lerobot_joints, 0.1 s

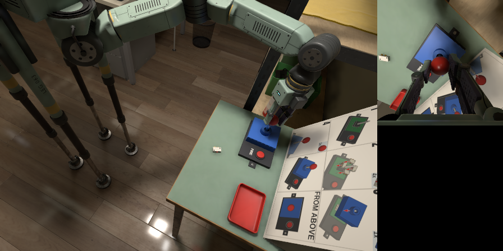R joints -49 108 98 67 70 89 -148, 834 166 118, 0 0 -100, 75 66 0, 33. Torso joints 589. Base. Camera 757 -350 617, -23 55 -80, 87 49 8
{"j1.pos": -49.0, "j2.pos": 108.1, "j3.pos": 98.5, "j4.pos": 66.7, "j5.pos": 69.9, "j6.pos": 89.4, "j7.pos": -147.8, "grip.pos": 27, "t1.pos": 589.2, "forward.pos": 0.0, "left.pos": 0.0, "turn_left.pos": 0.0}

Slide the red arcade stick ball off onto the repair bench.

{"j1.pos": -48.9, "j2.pos": 108.8, "j3.pos": 97.5, "j4.pos": 68.8, "j5.pos": 69.6, "j6.pos": 89.8, "j7.pos": -145.6, "grip.pos": 1, "t1.pos": 589.2, "forward.pos": -0.1, "left.pos": 0.2, "turn_left.pos": 0.0}
